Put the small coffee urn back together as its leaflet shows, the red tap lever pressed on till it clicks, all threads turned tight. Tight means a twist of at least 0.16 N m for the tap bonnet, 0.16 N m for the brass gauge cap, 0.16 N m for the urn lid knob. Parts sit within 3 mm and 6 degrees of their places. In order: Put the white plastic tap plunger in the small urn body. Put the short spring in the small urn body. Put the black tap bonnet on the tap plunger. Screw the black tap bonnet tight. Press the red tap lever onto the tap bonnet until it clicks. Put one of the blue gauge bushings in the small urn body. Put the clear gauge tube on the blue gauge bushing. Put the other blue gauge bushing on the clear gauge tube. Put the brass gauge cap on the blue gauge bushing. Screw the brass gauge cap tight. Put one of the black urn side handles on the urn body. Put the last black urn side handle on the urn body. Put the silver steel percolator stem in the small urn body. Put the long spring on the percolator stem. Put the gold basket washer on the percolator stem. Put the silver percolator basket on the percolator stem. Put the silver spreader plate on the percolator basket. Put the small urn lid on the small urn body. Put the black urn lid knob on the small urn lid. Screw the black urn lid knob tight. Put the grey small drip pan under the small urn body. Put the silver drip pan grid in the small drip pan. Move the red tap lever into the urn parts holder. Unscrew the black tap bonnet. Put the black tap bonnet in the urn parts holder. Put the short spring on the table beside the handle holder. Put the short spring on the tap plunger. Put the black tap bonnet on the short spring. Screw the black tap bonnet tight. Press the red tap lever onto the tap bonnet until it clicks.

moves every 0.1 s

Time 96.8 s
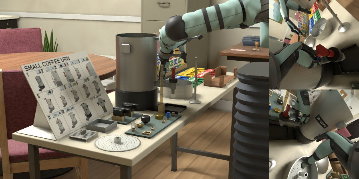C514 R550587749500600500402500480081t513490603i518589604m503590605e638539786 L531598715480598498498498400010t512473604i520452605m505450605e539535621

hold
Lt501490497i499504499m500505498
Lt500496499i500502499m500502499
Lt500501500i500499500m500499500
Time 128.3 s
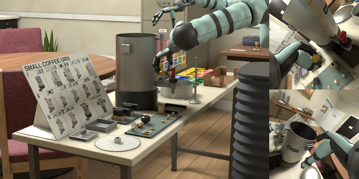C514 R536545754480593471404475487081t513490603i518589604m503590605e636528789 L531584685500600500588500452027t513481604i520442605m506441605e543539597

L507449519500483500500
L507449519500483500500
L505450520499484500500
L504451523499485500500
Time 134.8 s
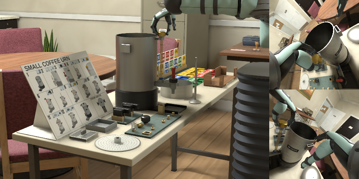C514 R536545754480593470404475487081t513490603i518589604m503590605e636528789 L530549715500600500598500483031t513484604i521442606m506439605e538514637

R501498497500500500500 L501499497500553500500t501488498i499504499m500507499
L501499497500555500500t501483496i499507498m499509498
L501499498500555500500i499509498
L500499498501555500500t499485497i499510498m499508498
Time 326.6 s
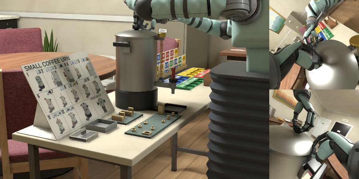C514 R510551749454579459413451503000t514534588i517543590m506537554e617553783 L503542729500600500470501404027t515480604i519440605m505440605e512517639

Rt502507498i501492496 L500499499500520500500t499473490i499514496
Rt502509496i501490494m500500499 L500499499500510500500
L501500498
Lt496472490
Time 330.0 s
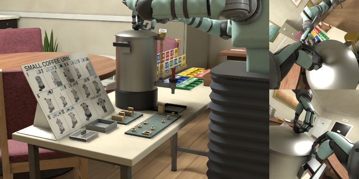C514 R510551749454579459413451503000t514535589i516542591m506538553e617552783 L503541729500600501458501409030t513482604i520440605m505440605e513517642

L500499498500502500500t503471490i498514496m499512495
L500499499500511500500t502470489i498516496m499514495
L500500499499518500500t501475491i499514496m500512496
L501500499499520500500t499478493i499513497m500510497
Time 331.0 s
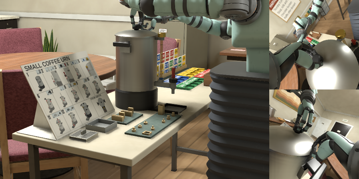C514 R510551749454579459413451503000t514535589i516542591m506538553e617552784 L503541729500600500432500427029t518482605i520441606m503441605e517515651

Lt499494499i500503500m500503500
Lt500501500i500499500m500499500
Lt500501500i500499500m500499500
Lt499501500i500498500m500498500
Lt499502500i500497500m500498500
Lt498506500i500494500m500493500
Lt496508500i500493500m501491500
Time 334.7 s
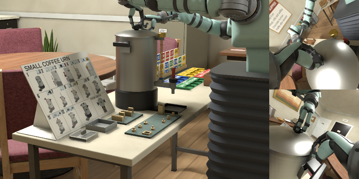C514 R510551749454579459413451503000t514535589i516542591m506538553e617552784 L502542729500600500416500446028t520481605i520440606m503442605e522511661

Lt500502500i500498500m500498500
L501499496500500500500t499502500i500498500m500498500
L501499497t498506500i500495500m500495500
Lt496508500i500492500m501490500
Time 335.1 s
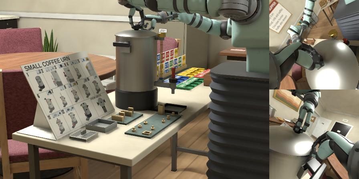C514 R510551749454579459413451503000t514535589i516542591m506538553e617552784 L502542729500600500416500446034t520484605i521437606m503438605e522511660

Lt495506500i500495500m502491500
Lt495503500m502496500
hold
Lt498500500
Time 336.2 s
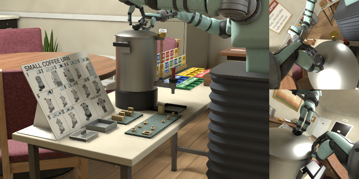C514 R509548748455579459413451503000t514535590i516542591m506538553e616551784 L502538729500600500416500446046t513490605i521432606m505431605e522508661

R501465497t503511494 L502481498
R501470498 L503488498
R501478499
R501488499
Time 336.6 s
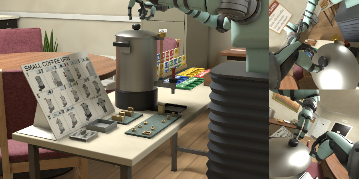C514 R509535748454579459413451503000t514535590i516542591m506538553e613543787 L502533729500600500416500446046t513490605i521432606m505431605e523505662

R500496498
R500498498t502507496i501493495m500501498
Rt501501499i500499498
Rt501500499i500499499m500500501
Ri500499499m500499503
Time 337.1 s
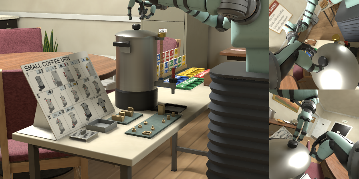C514 R509535748455579459413451503000t514534589i516543591m506539551e612543787 L502533729500600500416500446046t513490605i521432606m505431605e523505662

Ri501499499m500498504 L503499497
R500499498m500499503
Rm500499503 L502499497
Ri500499499
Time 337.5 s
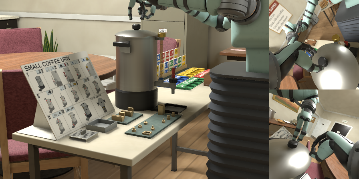C514 R509535748455579459413451503000t514534589i517543591m506537556e612543787 L503533729500600500416500446046t513490605i521432606m505431605e523505661

R501499498
L502498498
B499502498
B495510493
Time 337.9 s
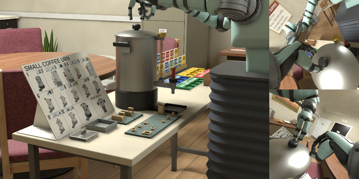C514 R510535748454579459413451503000t514534589i517543591m506537557e613543786 L503533729500600500416500446046t513490605i521432606m505431605e523505661

B490520485
B485530477
Ri500498499 B481539471
B477546465
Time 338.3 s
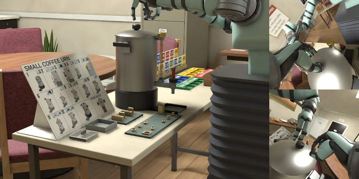C514 R516535739451579463413451510000t514534589i517543591m506537557e620543773 L507533721500600500412500453046t513490605i521432606m505431605e521506653

B475552460
B474556458
B473557457
B473557457
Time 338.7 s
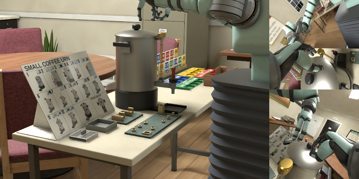C514 R525535725447579469415451521000t514534589i517543591m506537557e632543745 L514533708500600500406500465046t513490605i521432606m505431605e520505640

B474554459
B476550462
B479544467
B482535473
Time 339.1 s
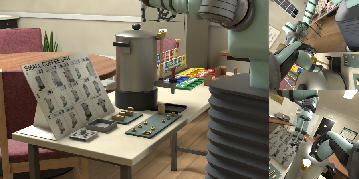C514 R530535712444579476418451530000t514534589i517543591m506537557e640543719 L518532696500600500403500475046t513490605i521432606m505431605e517505628

B487526480
B492516488
hold
hold
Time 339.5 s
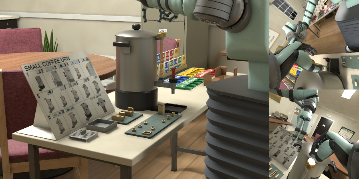C514 R531535708443579477419451533000t514534589i517543591m506537557e642543709 L519533693500600500402500478046t513490605i521432606m505431605e516505624

hold
hold
hold
hold
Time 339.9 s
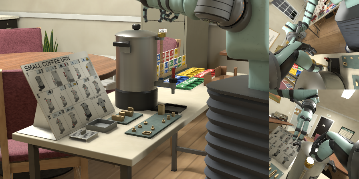C514 R532535709443579477419451533000t514534589i517543591m506537557e642543710 L519533694500600500402500478046t513490605i521432606m505431605e515505624

hold
hold
Ri500499499
hold
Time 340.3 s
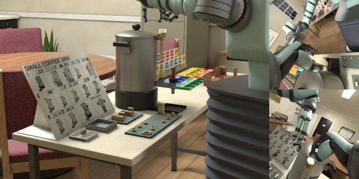C514 R532535709443579477419451533000t514534589i517543591m506537557e642543710 L519533694500600500402500478046t513490605i521432606m505431605e515505624

L499501496500498500500t500496500i499503500m500504500
L494511490500491498500t500491500i499509500m500509500
L488522483500483495500t500495499i499502499m500502499
L484531477500476493500t501482496i499509498m500508497
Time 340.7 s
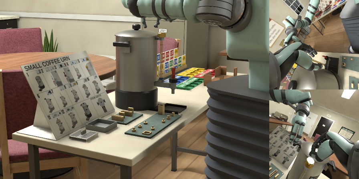C514 R532535709443579477419451533000t514534589i517543591m506537557e642543710 L516540690504600500408504461034t513484604i519437605m505437605e506513616

L481537475499471493500t500498500i500505500m500504500
L481539475499470492500t499498501i501504501
L482539475499470492500t499504501i501500500m500500501
L482538475499470492500t501485497i499507498m500507498
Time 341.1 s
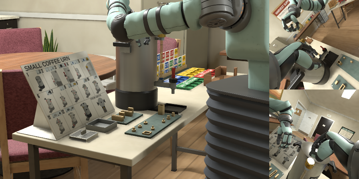C514 R532535709443579477419451533000t514534589i517543591m506537557e642543710 L508558679515599503437512423026t513480604i520442605m505441605e493532594

L482539475499470492500t500499500i500501500m500502500
L481539475499470492500t501491498i499505499m500505499
L481539475499470493500t499507501i501497501m500498501
L482539475499471493500
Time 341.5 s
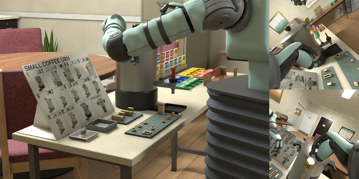C514 R532535709443579477419451533000t514534589i517543591m506537557e642543710 L499576669523597510480515403017t513474603i520445605m505444604e490544572

L483538476500471493500
L482539476499470493500t500503501
Ri500498499 L482539475499470493500
L483539475499470493500
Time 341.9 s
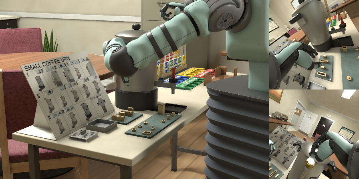C514 R532535709443579477419451533000t514534589i516543591m506537557e642543710 L491593658528594521527513405024t513479604i520442605m505443605e493553555

L483538476499470493500
L483539476499471494500
L483539476499470494500e528532484
L483539477499470493500e532534489
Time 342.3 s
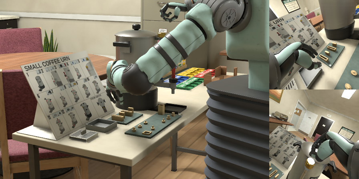C514 R532535709443579477419451533000t514533589i516543591m506537557e642543710 L483611648526591532567507426024t513479605i520442605m505443605e502564545

L484538477498471494500
L487531481498476495500
L490522487499482497500
L495511493499490499500
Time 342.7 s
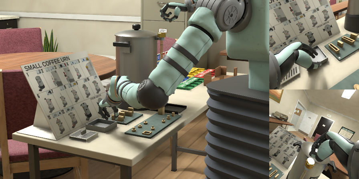C514 R532535709443579477419451533000t514533589i516543591m506537557e642543710 L477623641521590539587500451024t513479605i520442605m505443605e514574543

L500503498
hold
hold
hold
hold
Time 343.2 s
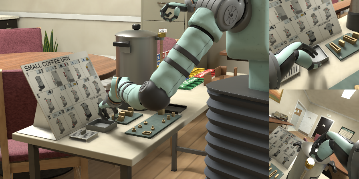C514 R532535709443579477419451533000t514533589i516543591m506537557e642543710 L477624641521590538588500452024t513479605i520442605m505443605e515575543

L501498501
L501498502
hold
hold
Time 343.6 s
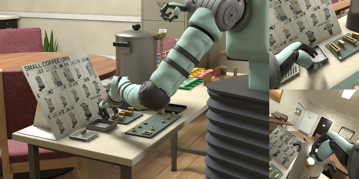C514 R532535709443579477419451533000t514533589i516543591m506537557e642543710 L477624641521590538588500452024t513479605i520442605m505443605e515575544

L499506498
L498513497
L499515498501500500500
L500513499
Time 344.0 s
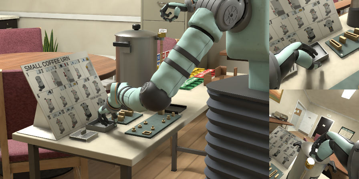C514 R532535709443579477419451533000t514533589i516543591m506537557e642543710 L477630641521590539588500452024t513479605i520442605m505443605e516576545

L501507499500500500500
hold
hold
Lt500494500i500505500m500504501
hold
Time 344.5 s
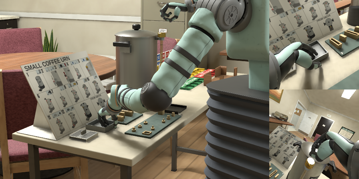C514 R532535709443579477419451533000t514533589i516543591m506537557e642543710 L477631641521590539588500452023t513478605i520443605m505443605e516576545

Li500506500m500504500
Lt500495500i500506500m500505500
Lt500496500i500506500m500505500
Lt500496500i500506500
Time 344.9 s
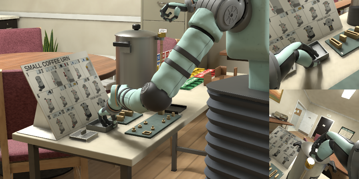C514 R532535709443579477419451533000t514533589i516543591m506537557e642543710 L477631641521590539588500452009t513472605i520451606m505449605e516576545

Lt500495500i500506500m500505500
Lt500501500i500506500
Lm500505500
Lt500501499m500505500
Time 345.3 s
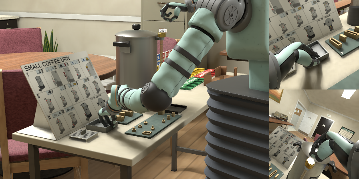C514 R532535709443579477419451533000t514533589i516543591m506537557e642543710 L477631641521590539588500452004t513471605i521457606m505454605e516576545

Lt500498499i499502499m500503500
Lt500492498i499504498m500500499
Lt501487497i498506498m499501499
Lt501485495i498507497m499503498
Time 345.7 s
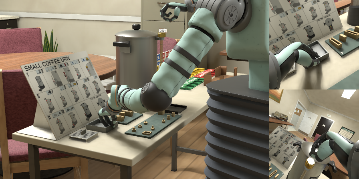C514 R532535709443579477419451533000t514533589i516543591m506537557e642543710 L477631641521590539588500452000t513470604i521458605m505457604e516576545

Lt501491497i498506498m500502499
Lt501491497i497507497
Lt501492497
hold
hold
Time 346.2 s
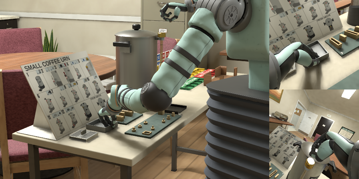C514 R532535709443579477419451533000t514533589i516543591m506537557e642543710 L477631641521590539588500452000t513469604i519458605m505457604e516576545

Le491493499
Le476481498
Le469472499
Le469470503
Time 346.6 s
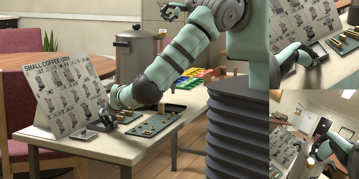C514 R532535709443579477419451533000t514533589i516543591m506537557e642543710 L477631641521590539588500452000t513469604i519458605m505457604e508569544

Lt501489497e471470506
Lt501491497i499506498e473471509
Lt501489497e477472512
Lt501488496i498508497m499503499e480473515
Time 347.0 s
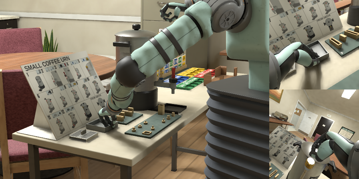C514 R532535709443579477419451533000t514533589i516543591m506537557e642543710 L477631641521590539588500452000t513469604i520458606m506457604e497557548

L501495499e483474514
L503483499t501492497i498506497m500502499e486477505
L509472502500500500500i499505498e491482497
L524469505501499501500t502490497i499506498m500503498e496490495
